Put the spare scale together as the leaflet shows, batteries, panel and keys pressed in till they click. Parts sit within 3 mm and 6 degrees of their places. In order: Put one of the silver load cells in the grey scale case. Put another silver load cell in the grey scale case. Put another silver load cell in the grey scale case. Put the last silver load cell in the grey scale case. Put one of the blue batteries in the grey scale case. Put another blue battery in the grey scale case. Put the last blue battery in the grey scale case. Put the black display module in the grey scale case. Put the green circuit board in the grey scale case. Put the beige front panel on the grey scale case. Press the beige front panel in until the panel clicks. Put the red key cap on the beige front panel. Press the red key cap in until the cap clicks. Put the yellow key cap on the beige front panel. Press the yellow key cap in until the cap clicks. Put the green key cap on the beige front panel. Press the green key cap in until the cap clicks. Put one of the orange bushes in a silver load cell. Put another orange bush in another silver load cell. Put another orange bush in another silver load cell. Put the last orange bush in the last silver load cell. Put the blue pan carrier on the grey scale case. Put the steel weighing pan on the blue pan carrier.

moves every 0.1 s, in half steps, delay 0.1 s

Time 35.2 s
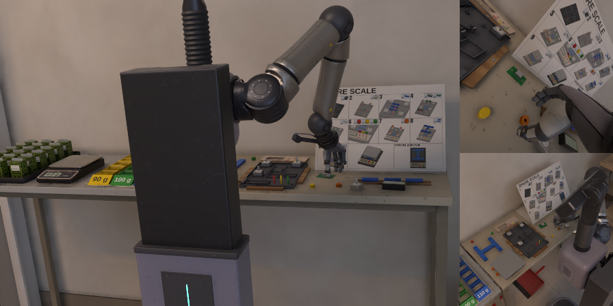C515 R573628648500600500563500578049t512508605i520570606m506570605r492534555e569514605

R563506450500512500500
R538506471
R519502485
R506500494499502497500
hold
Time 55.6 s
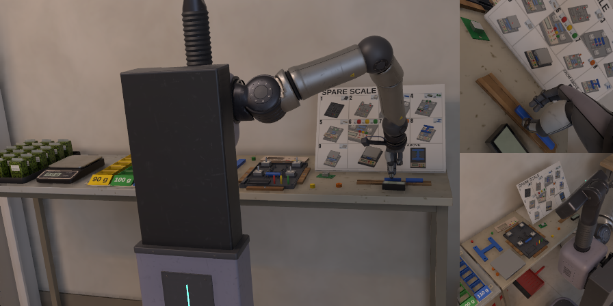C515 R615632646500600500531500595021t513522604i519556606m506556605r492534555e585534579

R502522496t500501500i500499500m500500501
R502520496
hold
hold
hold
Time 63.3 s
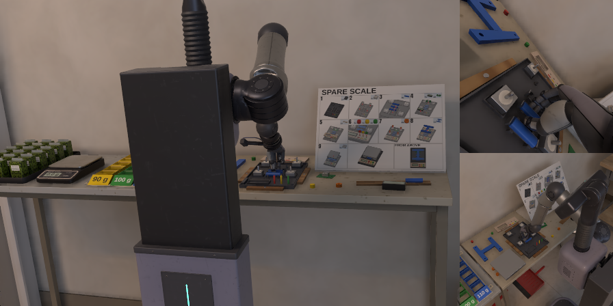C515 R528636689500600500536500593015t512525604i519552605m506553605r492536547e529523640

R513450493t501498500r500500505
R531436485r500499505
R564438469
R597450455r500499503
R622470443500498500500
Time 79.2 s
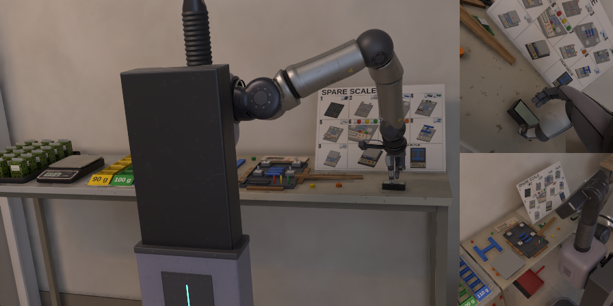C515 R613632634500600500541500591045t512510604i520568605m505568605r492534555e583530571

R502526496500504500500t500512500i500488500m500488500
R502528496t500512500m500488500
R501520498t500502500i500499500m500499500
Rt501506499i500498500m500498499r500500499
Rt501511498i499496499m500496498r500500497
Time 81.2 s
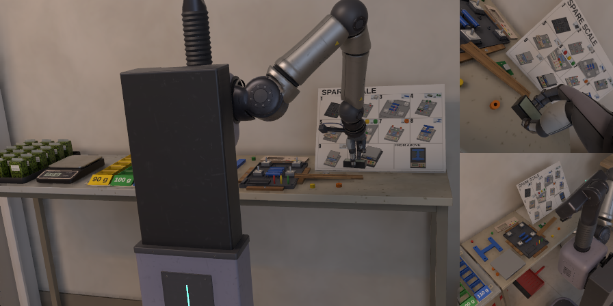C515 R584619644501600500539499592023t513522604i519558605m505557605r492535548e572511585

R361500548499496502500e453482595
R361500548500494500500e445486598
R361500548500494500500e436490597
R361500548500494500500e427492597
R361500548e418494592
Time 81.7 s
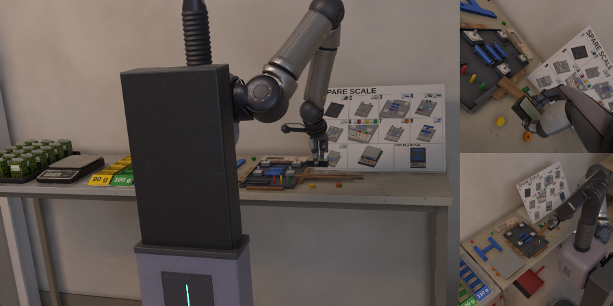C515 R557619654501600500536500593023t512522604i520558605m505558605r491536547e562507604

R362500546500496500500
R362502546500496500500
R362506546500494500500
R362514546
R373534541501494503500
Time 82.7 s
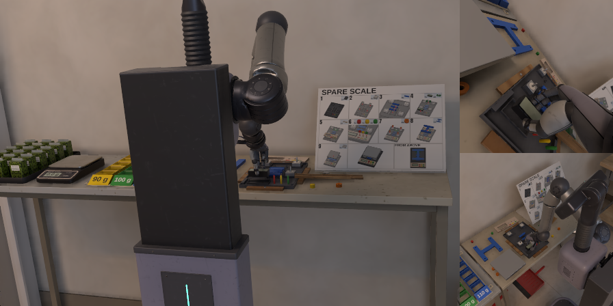C515 R513630669500600500531500595023t512522604i520558605m505558605r491536547e529515635

hold
hold
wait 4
R501500498
hold
hold
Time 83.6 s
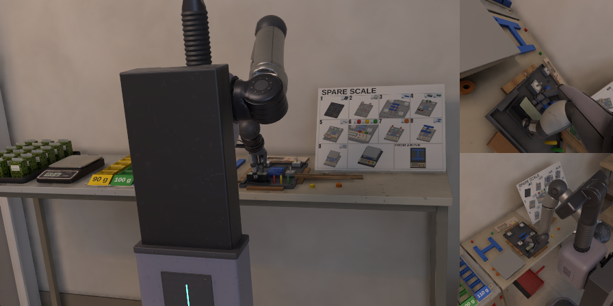C515 R512632670500600500531500595023t512522604i520558605m505558605r491536547e528517637

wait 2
R501502498
R504508497500498500500
R504512497
R501512498
R500510500
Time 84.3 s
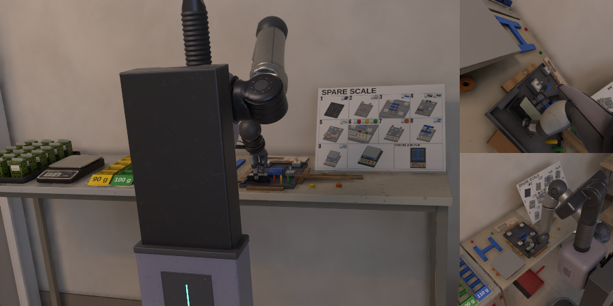C515 R513633669500600500530500595023t512522604i520558605m505558605r491536547e529518638

R500508500
hold
hold
hold
R498500499
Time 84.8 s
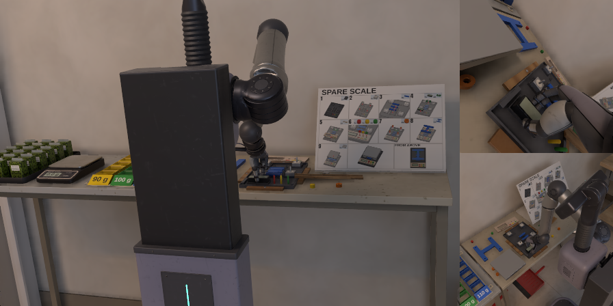C515 R513634669500600500530500595023t512522604i520558605m505557605r491536547e529520639

hold
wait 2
R498500499t500510498i500495499m500495498
R498502499t500503500i500498500m500498500
Rt500499500i500501500m500501500
Rt500498500i500503500m500502500
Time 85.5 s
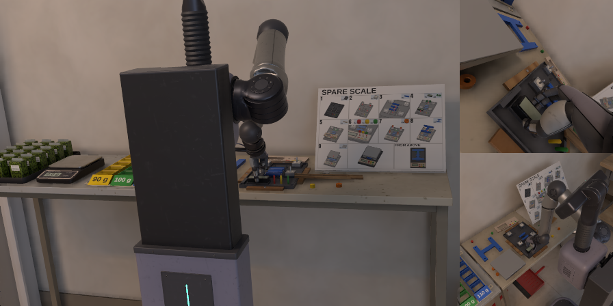C515 R513635669500600500530500595024t512521604i520558605m505558605r491536547e529520639

R498492499t500497500i500504500m500504500
R502480501t500497500i500505500m500505500
R518460501t500491500i500509500m500511500r500499504
R541446499500496500500m500509500r501498505
R581452498501494503500m500506500r501498506
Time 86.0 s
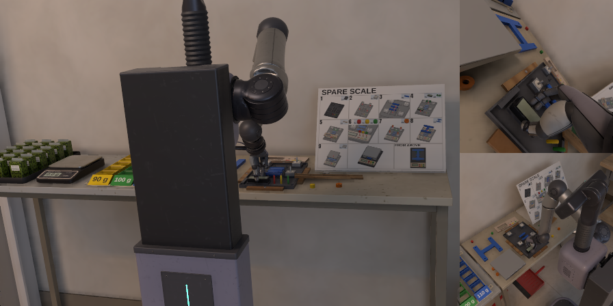C515 R514632669500600500530500595035t512516604i520564605m505563605r491536548e529518638

R616468496501492503500r500499505
R639486495500490504500
R650494495501488503500r500500502
R653498494501488503500
R653498494501490503500
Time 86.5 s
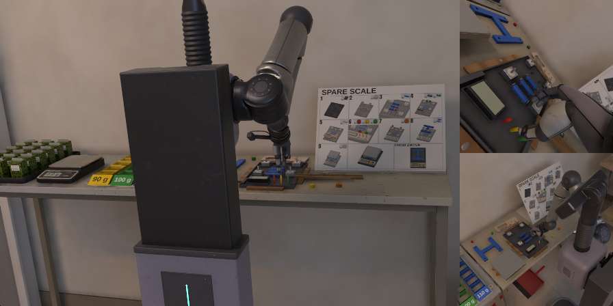C515 R535626669498600500525500597046t512510604i520569605m505569605r491534555e548513626

R653500494501490503500
R653502494501490503500
R649510494501490503500
R638522492499490502500
R606534493499492502500
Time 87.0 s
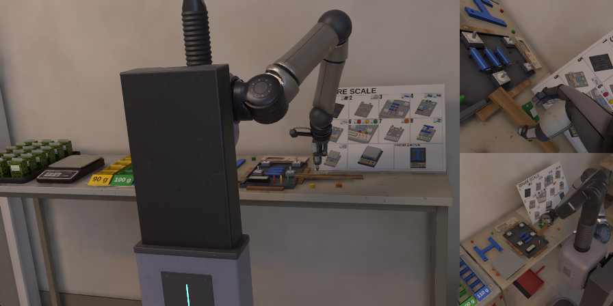C515 R564627669495600501517500599047t512510604i520569605m505569605r492534555e569518609

R569542494500494500500
R536534497
R514520499
hold
hold
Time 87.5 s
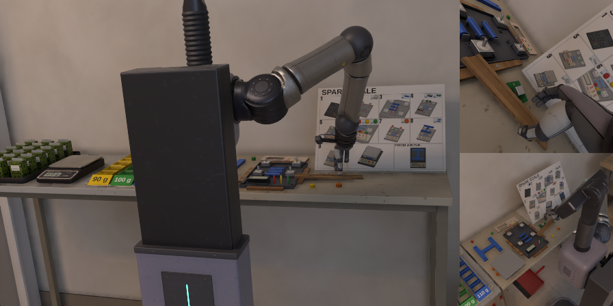C515 R579633668495600500513500599047t512510604i520569605m505569605r492534555e579528602

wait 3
R497498501
R496498500
hold
R496498500
hold
hold
R498512499t500509500i500491500m500492500
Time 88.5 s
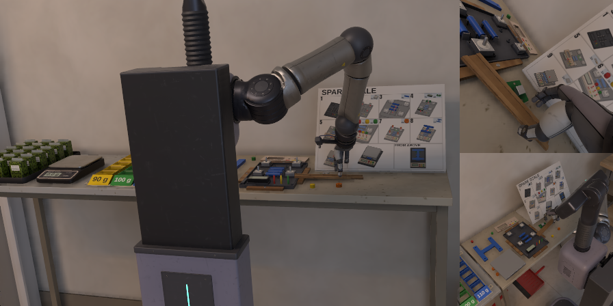C515 R579633668495600501513500599047t512510604i520569605m505569605r492534555e579529602

R499524497t500512500i500488500m500488500
R501526498m500489500
R501518498t501505499i500498499m500498499
Rt500498500i499500500m500498500
Rt501506499i499496500m500497500
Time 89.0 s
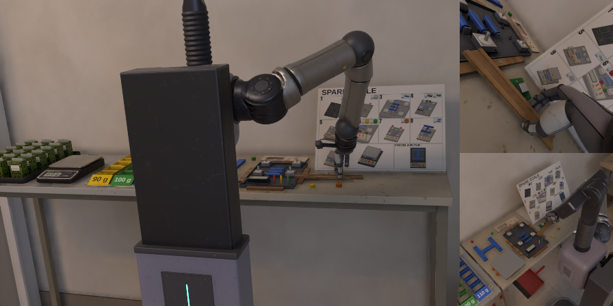C515 R579636668495600501513500599027t512519605i520559605m505559605r492534555e580531602

Rt500507499i499495500m500496500r500500499
Rt500509498i500495499r500500498
Rt500511498i500495499m500495499
Rt501512498i500494499r500500498
R498498499t501512498i499493499m500494498r500500498
R498492499t501513497r500500498
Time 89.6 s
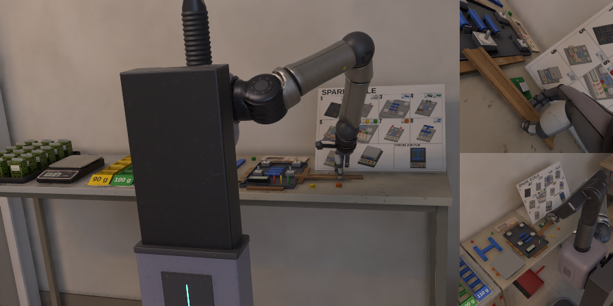C515 R579637667495600501513500599027t513519604i520559606m505559606r492534553e580532602

R496486500499500497500t501514497i499492498m500493498r500500498
R496482500498500495500t501516496i499491497m499492497r500501498
R496480500499500493500t500510498i500493499m500495499
R497480501498500492500t500504499i500498499
R497484501499500493500t501505499i500498500
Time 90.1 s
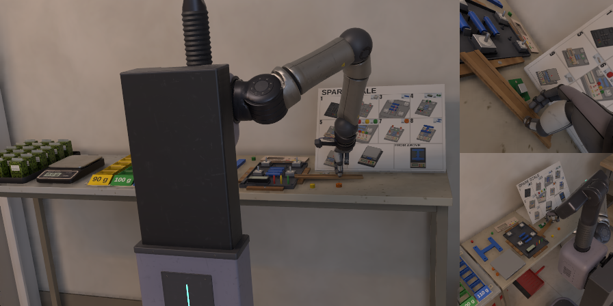C515 R579635667497600500513500599016t513526603i519553604m505555604r492535550e578529603

Rt501506498m500496498r500501499
R498494499t501504499i500499500m500497499r500501498
Rt500501500m500498499
Rt500499500i500501500m500499500
Rr500500501
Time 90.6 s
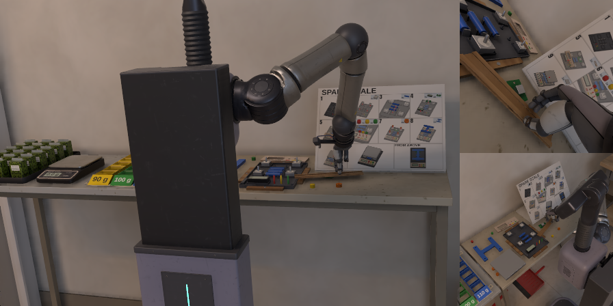C515 R579633667500600500513500599015t513526603i520553605m506555605r492536548e576526605

R498498499t500498500i500502500m500501500r500499502
R505498496500502500500t500497501i500504501m500502501r500498507
R513498489500504500500i500503501r500498506
R525498479500508500500
R535498473500510500500r500500502
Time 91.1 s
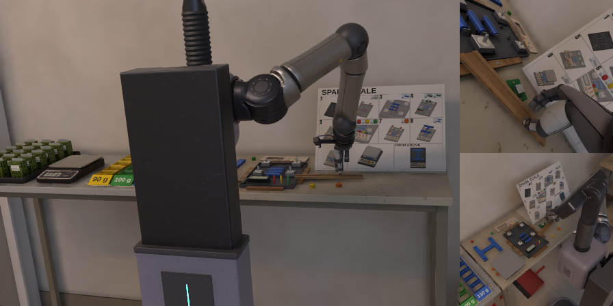C515 R580633667500600500514500599021t513523604i520556605m506556605r492534553e577526604

R546498466500514500500
R555498461500514500500
R564500457500516500500
R570504454500516500500
R576506452500516500500
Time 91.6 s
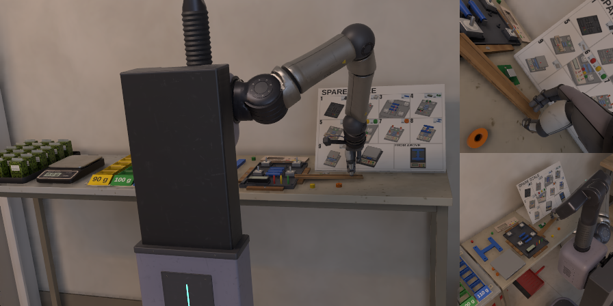C515 R589633661499600500522500597022t513522604i520557606m506556606r492534555e579527597

R578510451500516500500
R581508451499514497500
R583508451498514499500
R583504456
R581502459500508500500
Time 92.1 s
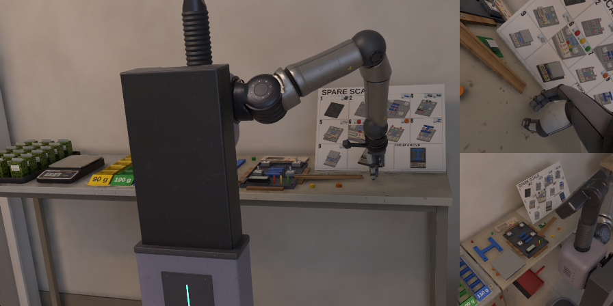C515 R605634651500600500532500595022t513522604i520557606m506556606r492534555e583531587

R576502464
R568500471
R558500477
R548500483
R534502487
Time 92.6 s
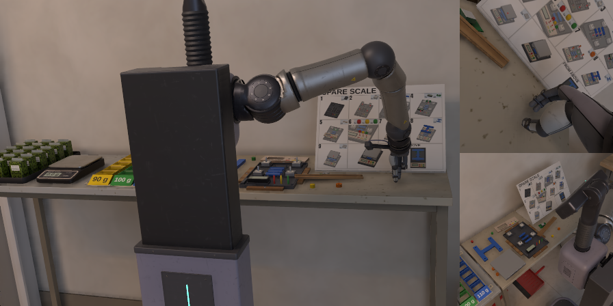C515 R619635645499600500535500594022t513522604i520557606m506556606r492534555e586538578

R523502492
R514502496
R505502498
hold
hold
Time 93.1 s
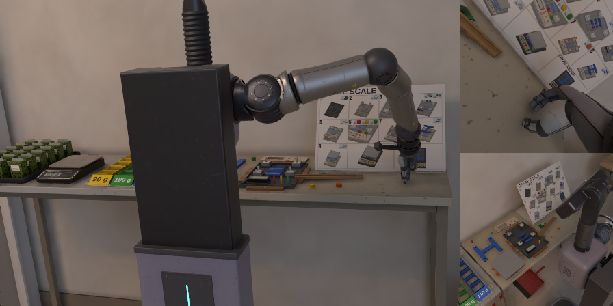C515 R625636643499600500536500593022t513522604i520557606m506556606r492534555e587541576

hold
R482488508501498498500t500492500i500508500m500508500
R462480520501494498500t500489500i500511500m500512500
R433478536503488499500i500510500
R406486547503484499500t500494500
R389492558503482499500t500497500
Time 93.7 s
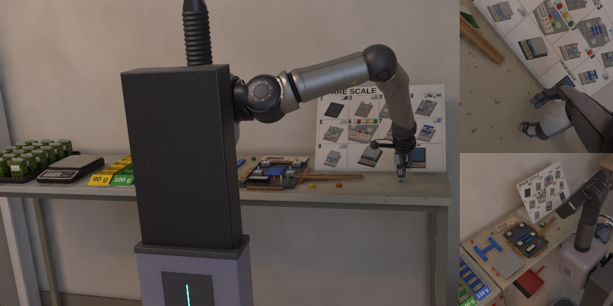C515 R620634645500600501533499594040t513513604i520566606m506566606r492534555e586538578

R379496564503480499500
R374498566503480499500
R374500566504478500500
R377500563504480500500
R385500558504480500500
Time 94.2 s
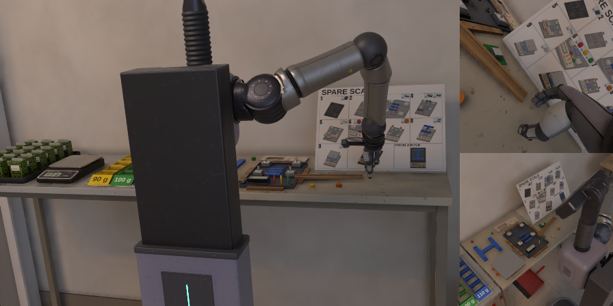C515 R598633657501600503521497598045t512511604i520568606m506568606r492534555e583531589

R403504550503484499500e484492555
R426506537503488499500e488502543
R454506523
hold
hold
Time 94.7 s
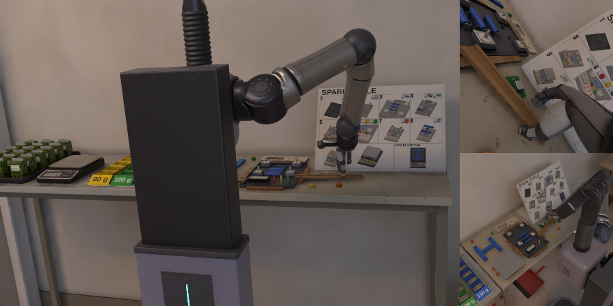C515 R580634667501600505510495599045t512511604i520568606m506568606r492534555e580530600

hold
R497498501
hold
R497500501t500505500i500496500m500495500
R500512500500498500500t500506500i500495500
R503524499i500495500m500494500
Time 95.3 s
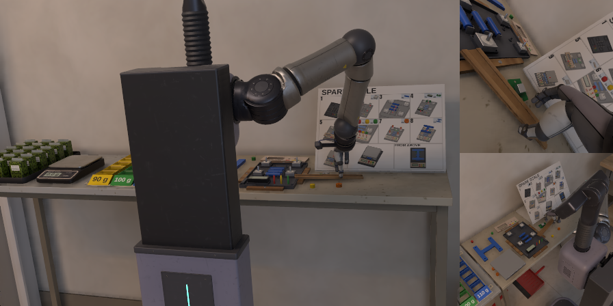C515 R579634667501600505510495599041t513512604i520566606m506566606r492534555e580530600

R503524499t500505500i500494500m500494500
R503518499t500504500
Rt500501500i500499500m500499500
Rt500505499i500497499m500498499
Rt501509499i500496499m499496499r500500498
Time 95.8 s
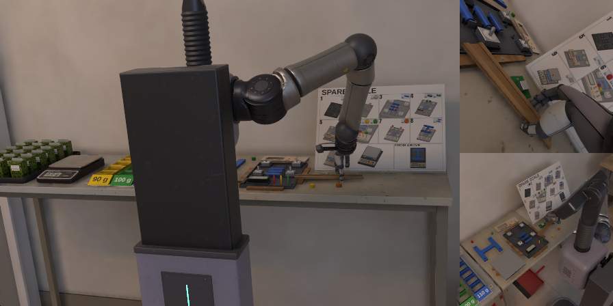C515 R580637667501600505509495599031t513517604i520560606m506560606r492534555e581533601

Rt501512498i500494499m499494498
Rr500500497
Rt501512498i499495499
R499504502r500500498
R502502501r500500498
R510502499r500500498
R520502497
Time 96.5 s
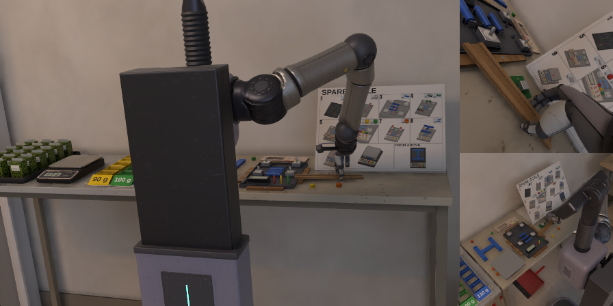C515 R580637667501600505509495599028t513518604i519558605m505558605r492534552e581533601

R532500492t500512498i500495499m500495499r500500498
R541500488500500500500
R547500484
R547500484t498511498i499494499r500501498
R542500486t498510498m500495499
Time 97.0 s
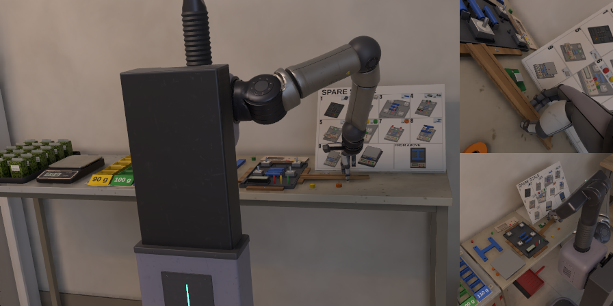C515 R586637666500600505509495599027t514519604i520559605m505558605r492534549e583535596

R532500488t498509498m500496499
R521502491t499507498i500496499r500501499
Rt500505499i500497499m500498499r500501500
Rt501504500m500499500r500501501
Rt501504500i500498500r500500503
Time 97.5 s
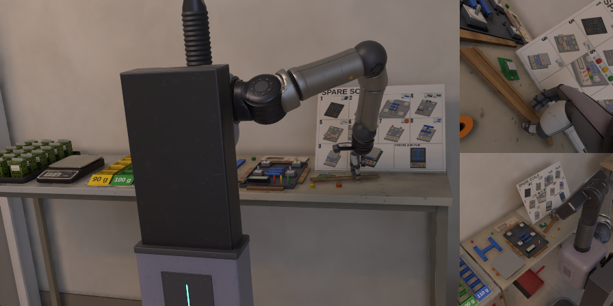C515 R592637664500600505509495599026t511519604i520558605m505557605r492535547e585537591

Rt501506499i500497500m500498500
Rt501505499
Rt501503499i500498499m500499500r500499501
R506502494500502500500r500499501
R515502490500504500500r500499502
R529502479500506500500
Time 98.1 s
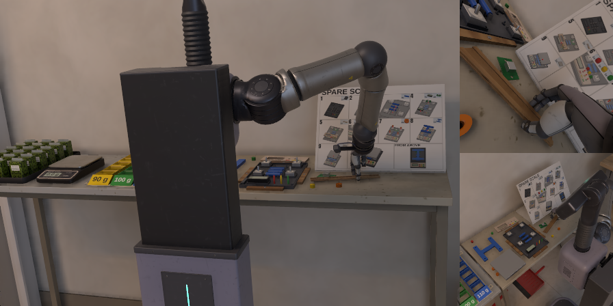C515 R592637664500600505509495599026t512519604i520558605m505557605r492535550e585538591

R542500473500510500500t501508499i499496500m500498500
R556500464500512500500t501511498i499494499m500496499r500501498
R566500458500514500500t501511498m500495498r500500498
R574500451500516500500t501508499i499495499m500496499r500500498
R580502448498518499500t500506499i500497499m500497499r500500498
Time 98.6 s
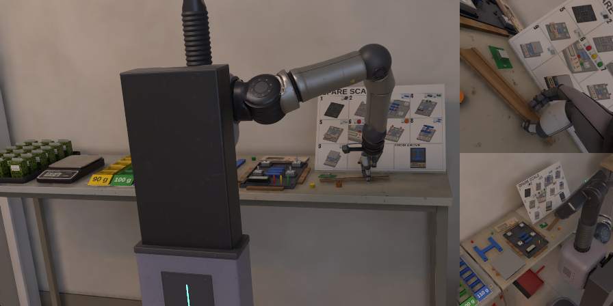C515 R601637659501600505515495599025t512520604i520557605m506558605r492535550e586539585

R581502446498518499500t500505500i500498500
R581502446498518499500t500504499i500499500m500498500r500501500
R575502449500518500500t501503499r500500501
R569502453500516500500m500499500r500500502
R558502461499514502500t501502500i500499500r500499502
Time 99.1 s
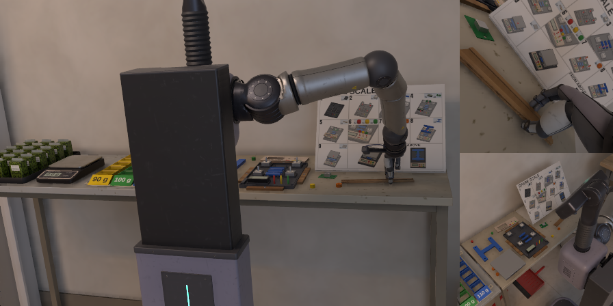C515 R616637649501600505527495596026t512519604i520557605m506558605r492535549e587543576

R544502469497510501500r500499502
R529504479498508499500r500500502
R518506487r500500502
hold
R506506494i500499500
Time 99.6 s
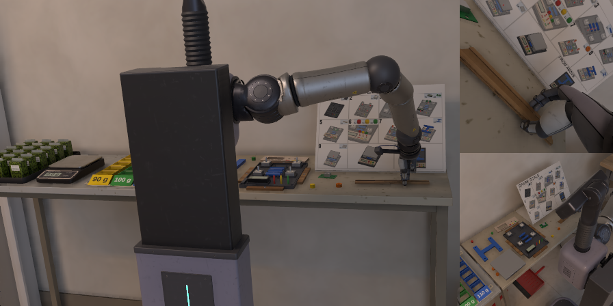C515 R625637643502600505533495594027t513518605i520557605m506558605r492534552e587545573

hold
Rt498502500r500500501
hold
hold
R499502497t499501500i500499500m500499500
R499498497t501500500i500501500m500499500r500500499
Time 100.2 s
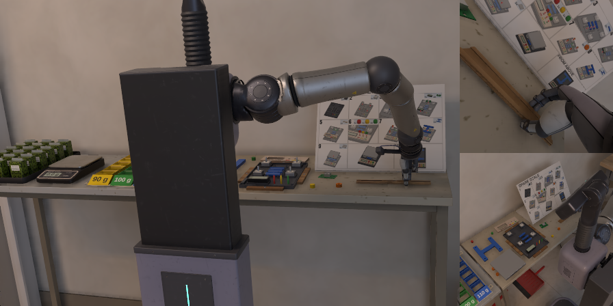C515 R626637643502600505534495594027t514519605i520558606m506558605r492534554e587546572

Rt500498500i500502500m500502500
Rt500497500i500503500m500503500
R497498501t500496500i500504500m500505500
R497494501t500492500i500508500m500507500r500500501
R498486504t499492500i500506500r500500502
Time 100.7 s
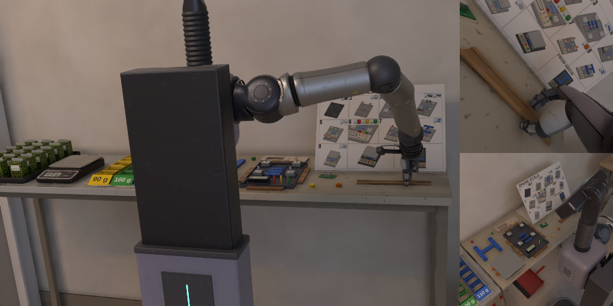C515 R626637642502600505534495594031t514517605i520561606m506561605r492534553e587545572

R495476504t499495500
R476472515500502500500t499500500m499501500
R452474526499504502500
R423480545497506501500r500500501
R401488558497508501500
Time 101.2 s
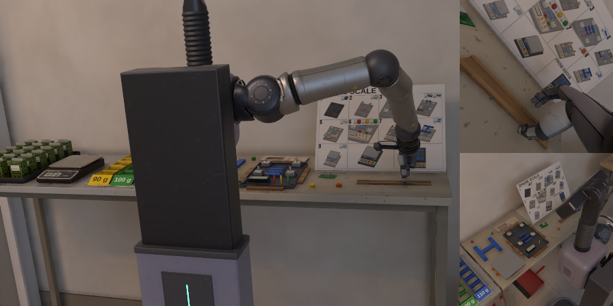C515 R623633644502600505535495594043t513511605i520567606m505567606r492534555e586541574

R386494568497508501500
R377500572497508501500
R374502573497508501500
R373502572496510503500
R374502570496510503500e437464621
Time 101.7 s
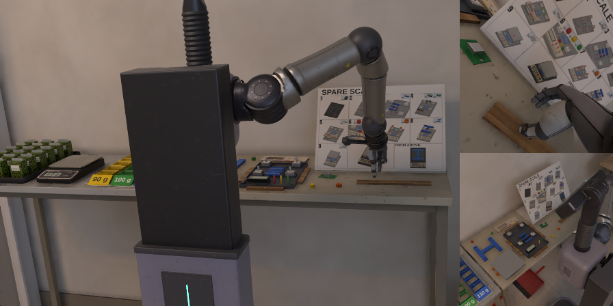C515 R603632657502600503540497592042t513512605i520567606m505567606r492534556e581528594

R374500570496510503500
R378502566497508501500
R386502564497508501500
R405504554
R426506540499504502500
